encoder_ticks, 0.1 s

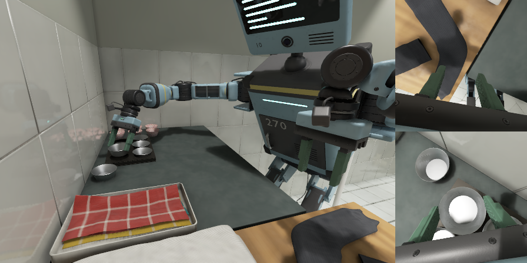R joints 116 56 -85 78 90 -59 -8, 676 -377 66, 45 23 -86, 47 -88 1, 77. L joints 127 55 -77 124 -78 103 -115, 421 237 163, 0 0 -100, -10 -100 0, 55. Torso joints 320. Base. Camera 836 367 357, -57 -77 -30, -81 59 3
3371,2688,1085,2938,3072,1375,1962,77,3496,2673,1177,3456,1156,3217,737,55,320,0,0,2048

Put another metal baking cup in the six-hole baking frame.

3366,2687,1085,2937,3070,1380,1961,73,3496,2673,1177,3456,1156,3217,737,55,320,0,0,2048
